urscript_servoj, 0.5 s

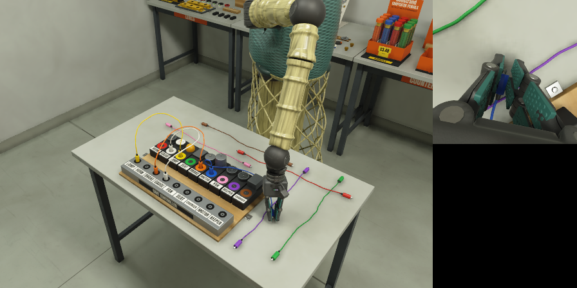R joints 111 -8 -16 88 54 -19 138, 849 -285 25, 21 -2 -98, -10 -100 0, 15. Torso joints 813. Base. Camera 1741 -568 1034, -80 7 -60, 10 100 -1
servoj([1.9399, -0.1352, -0.2710, 1.5273, 0.9368, -0.3364, 2.4166])
rq_move(222)
set_torso([0.813])
set_base([0.000, 0.000, 0.0000])

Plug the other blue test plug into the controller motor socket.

servoj([1.9759, -0.1479, -0.2836, 1.5475, 0.9311, -0.3623, 2.4262])
rq_move(255)
set_base([0.000, 0.000, 0.0001])
